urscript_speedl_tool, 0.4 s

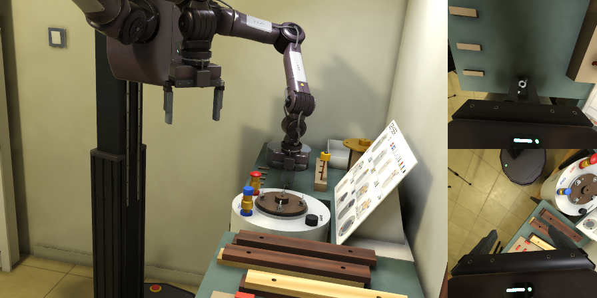R -54 272 1044, 0 100 -1, 88 1 48, 110. L 251 596 1443, 0 100 0, 98 0 -21, 15. Base. Camera 1430, 2 31 95, 100 -6 0

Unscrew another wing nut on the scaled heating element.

speedl(in_tool([0.000, 0.000, 0.000, 0.00, 0.00, 0.00]), a=5) # right
rq_move(0) # right
speedl(in_tool([0.000, 0.000, 0.000, 0.00, 0.00, 0.00]), a=5) # left
rq_move(167) # left
set_base([0.000, 0.000, 0.000])
